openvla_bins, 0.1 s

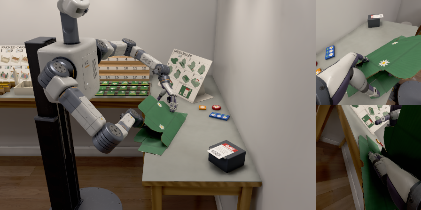R -24 170 1672, 29 84 46, 67 -53 53, 30, tips 55 104 75, 26 144 96, 5 153 102, -17 145 97, -40 123 85. L 37 9 1737, -34 94 7, -81 -33 48, 96, tips 15 12 123, 23 -99 126, 7 -107 126, -10 -40 66, -21 -39 59. Base. Camera 1594, 0 -91 -40

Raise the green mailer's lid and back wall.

128 128 128 128 128 128 38 128 128 128 128 128 128 128 128 128 128 128 128 128 128 128 138 125 125 123 126 132 255 128 128 128 128 128 128 128 128 128 128 128 128 128 128 128 128 128 128
